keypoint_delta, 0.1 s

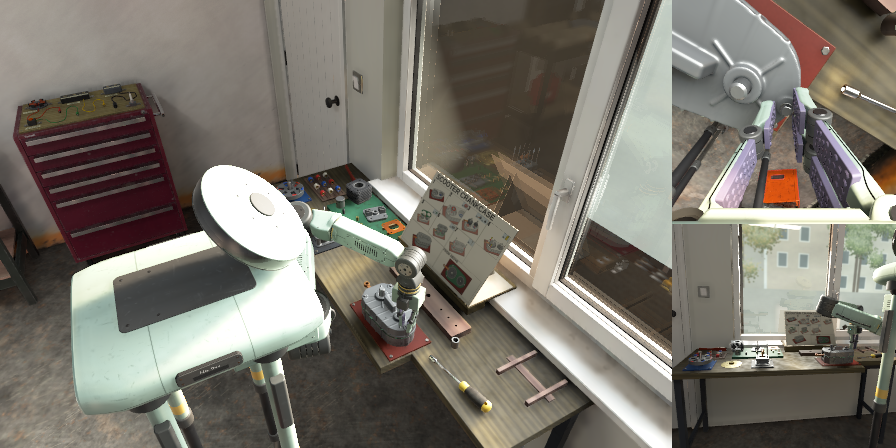R 167 1108 961, 0 100 0, 84 0 -54, 16. Base. Camera 1209, -3 60 80, 100 4 0

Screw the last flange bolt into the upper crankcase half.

R500500499502500482497500518 B500500500
